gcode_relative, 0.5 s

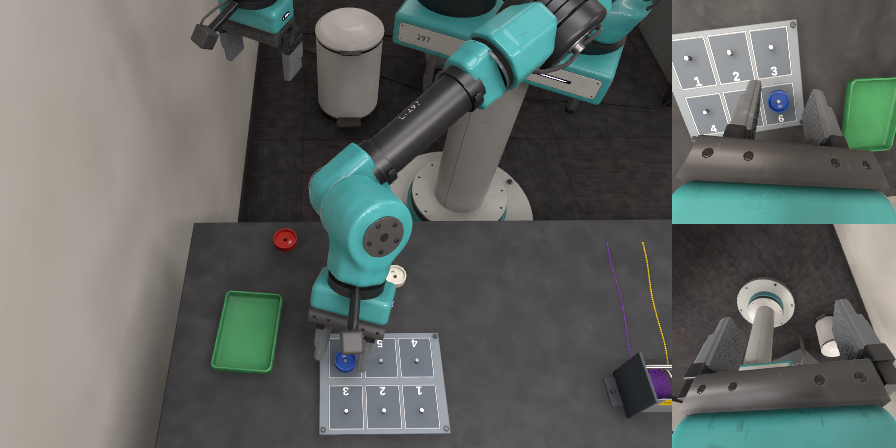R 602 -285 203, 0 0 -100, 0 -100 0, 94. L 923 15 73, 49 10 -87, 19 -98 -1, 46. Camera 1153 119 728, -51 -25 -82, -45 89 0

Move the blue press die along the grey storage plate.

T2 G91 G1 X0.1 Y0.6 Z-31.2 A-0.4 B-0.2 C-0.5 S45.8
